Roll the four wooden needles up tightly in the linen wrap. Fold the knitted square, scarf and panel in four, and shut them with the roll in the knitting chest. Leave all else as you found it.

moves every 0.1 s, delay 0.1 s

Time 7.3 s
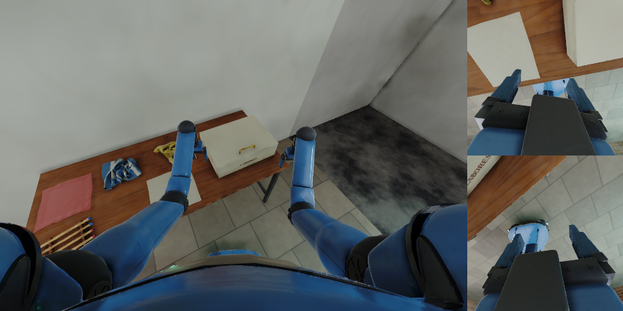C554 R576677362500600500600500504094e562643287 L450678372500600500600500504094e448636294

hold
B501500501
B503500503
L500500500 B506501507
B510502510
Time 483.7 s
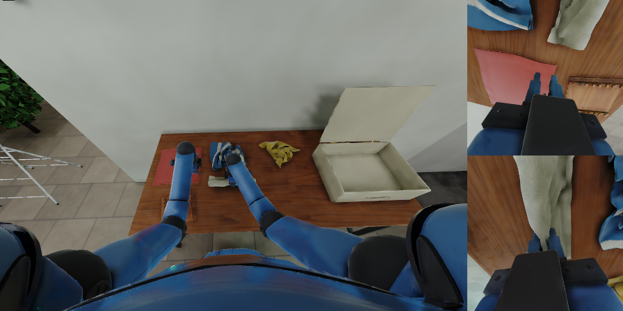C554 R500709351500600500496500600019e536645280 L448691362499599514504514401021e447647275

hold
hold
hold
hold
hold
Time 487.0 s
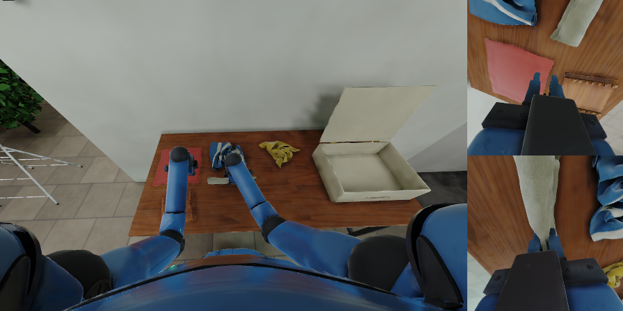C554 R500701351499600509496491600018e538647275 L446682354500596527513526404024e446651262

R500488501504500500500 L497487489505497499500
R500488500503500500500 L496487490504497499500
R500490500503500500500 L497489491504497499500
R500491500503500500500 L498490492504497499503
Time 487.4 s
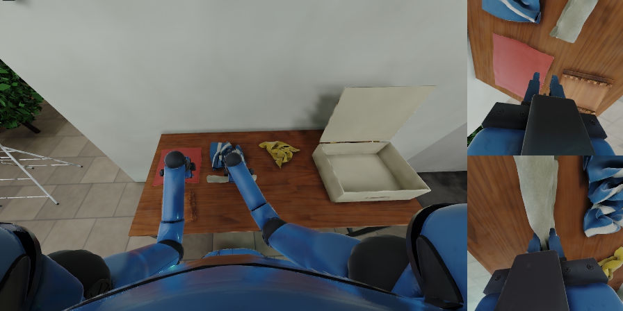C554 R500696351499599514496486599018e538648273 L444676350499594533518533407024e446653256

R500493500503500500500 L498492493503498500500
R500495500 L499494495502498500500
L500497497501499500500
L500499499500500500503
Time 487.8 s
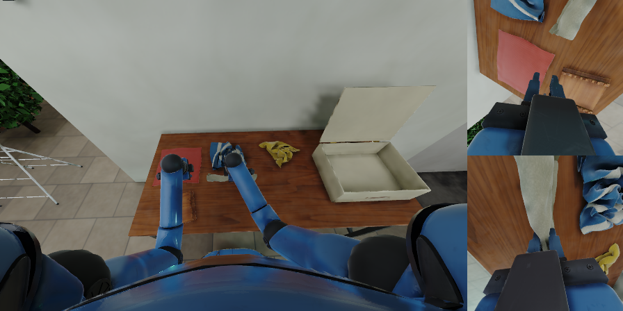C554 R500693351499598517496483598018e538648272 L444673347498593537522537410026e446653253

R500499500
hold
hold
hold
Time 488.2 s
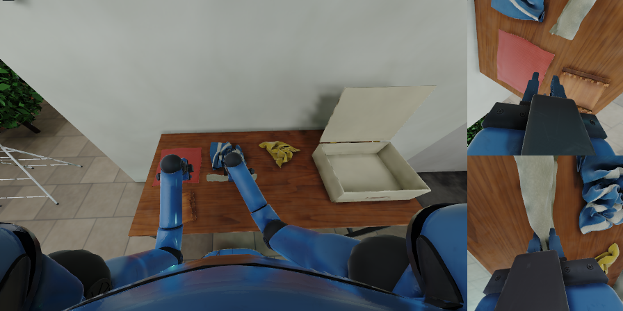C554 R500693351499599517496483598018e538648272 L444673347498593537521537409027e446653253

hold
hold
hold
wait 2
B500499500
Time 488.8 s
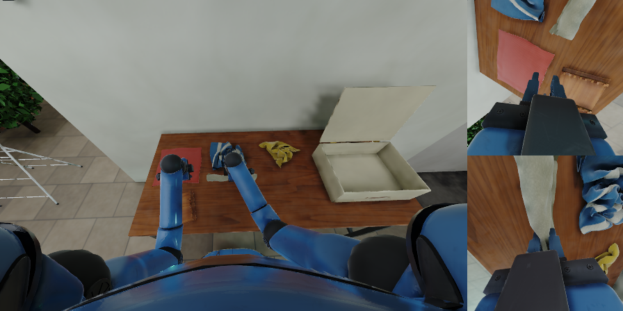C554 R500693351499599517496483598018e538648272 L444673347498593537521537409027e446653253

B501497500
B501496500
B500496500
B500495500
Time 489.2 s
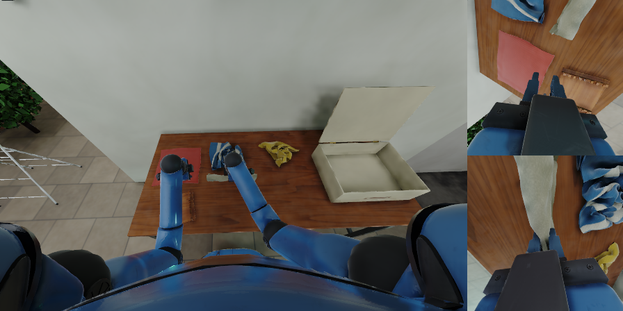C554 R500693351499599517496483598018e538648272 L443673347498593537521537409027e446653253

B501493500
B501493500
B500492500
B500491500
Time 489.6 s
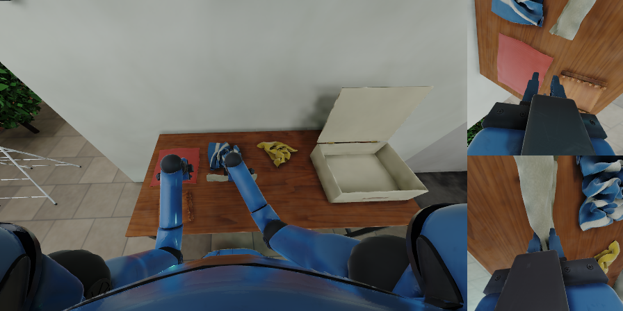C554 R500693351499599517496483598018e539648272 L444673347499593537521537409027e446653253

B501491500
B501491499
B501490499
B501489500
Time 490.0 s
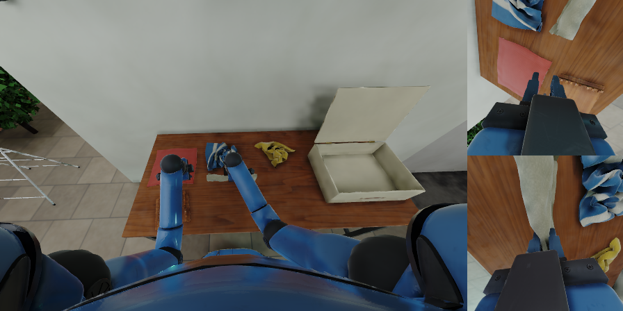C554 R500693351499598517496483598018e539648272 L444673347499593537521537409027e446653253

B501490500
B500490500
B501489500
B501489500
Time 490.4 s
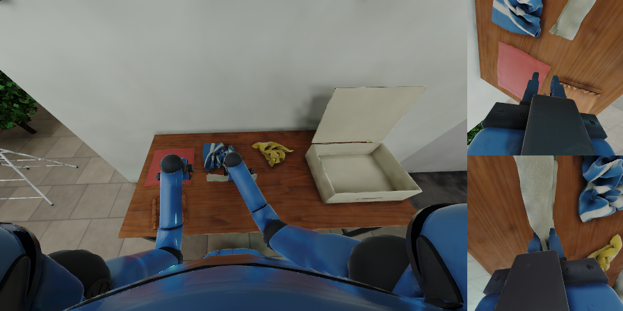C554 R500693351499598517496483598018e539648272 L444673347498593537521537409027e446653253

B501490500
B500491500
B501491500
B501491499
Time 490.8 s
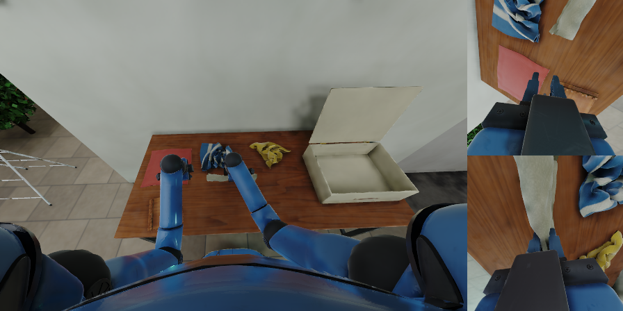C554 R499693351499599517496483598018e538648272 L443673347498593537521537409027e445653253

B501492500
B500493500
B500494500
B500495500
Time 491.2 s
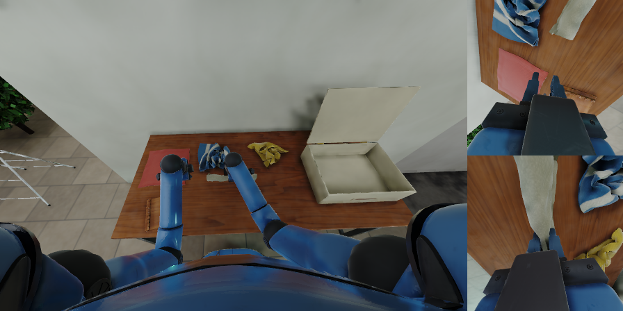C554 R499693351499599517496483598018e538648272 L443673347498593537521537409027e446653253

B501496500
B501497500
B500498500
hold
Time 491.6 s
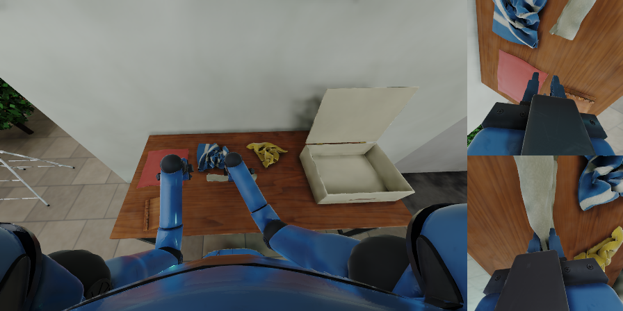C554 R500693351499599517496483598018e538648272 L443673347498593537521537409027e446653253

B500499500
hold
B500498500
B500497500
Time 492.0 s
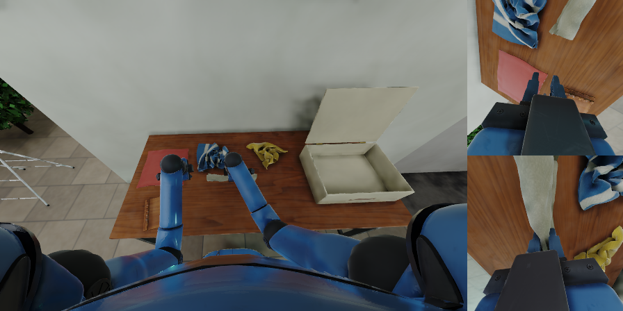C554 R500693351499598517496483598018e539648272 L444673347499593537521537409027e446653253

B500495500
B501495499
B501494499
B501493500
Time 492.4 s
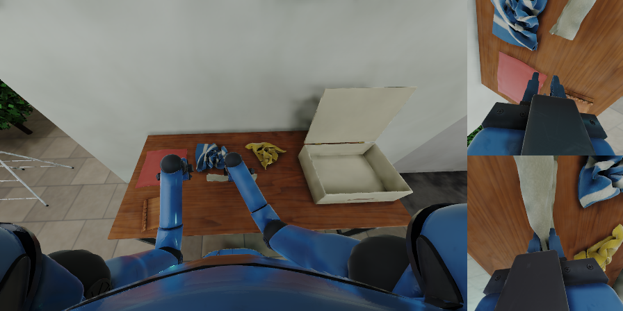C554 R499693351499598517496483598018e538648272 L443673347498593537521537409027e446653253

B500492500
B500492500
B501491500
B501490500
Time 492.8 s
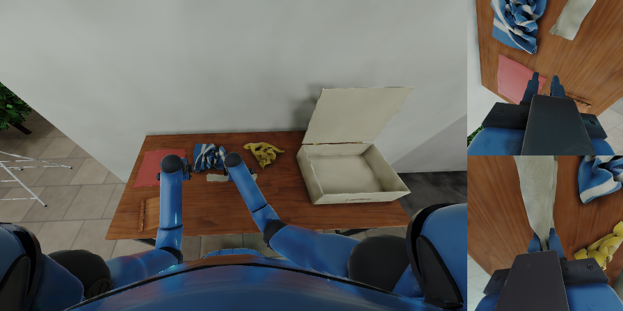C554 R500693351499598517496483598018e539648272 L444673347499593537521537409027e446653254

B501490500
B501490500
B501490500
B500490500
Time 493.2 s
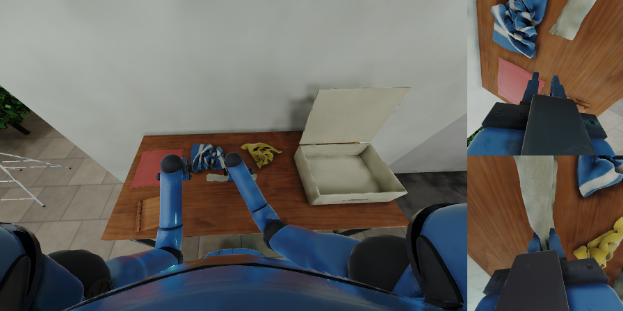C554 R500693351499599517496483598018e538648272 L444673347498593537521537409027e446653253

B501490500
B501489499
B501489499
B500490500
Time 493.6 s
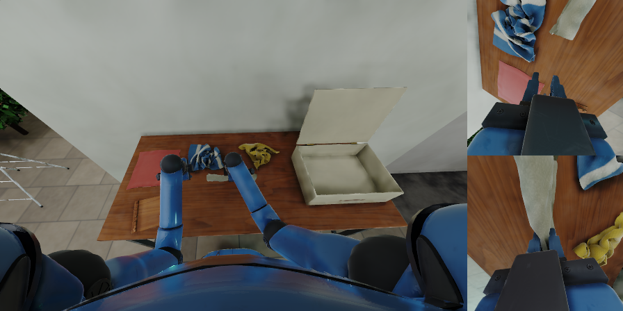C554 R500693351499598517496483598018e539648272 L444673347499593537521537409027e446653253

B501491500
B501491500
B501492500
B500493500
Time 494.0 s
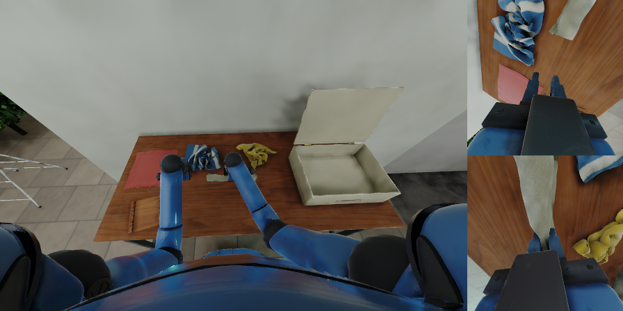C554 R500693351499598517496483598018e538648272 L444673347498593537521537409027e446653253

B500493500
B500494500
B501495500
B501496500
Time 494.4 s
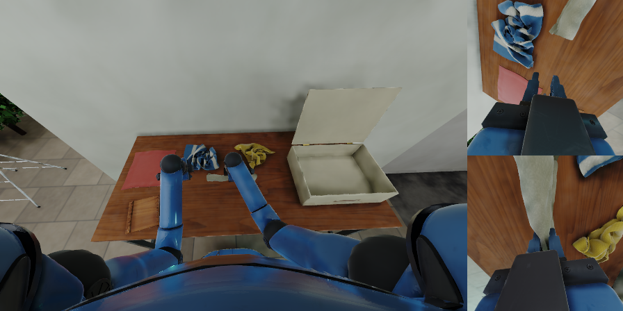C554 R499693351499598517496483598018e538648272 L443673347498593537521537409027e446653254

B500497500
hold
B500499500
hold
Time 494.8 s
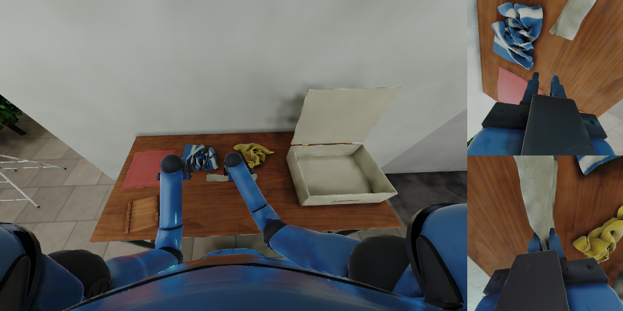C554 R500693351499599517496483598018e538648272 L444673347498593537521537409027e446653253

B500499500
B500498500
B501496500
B501495500
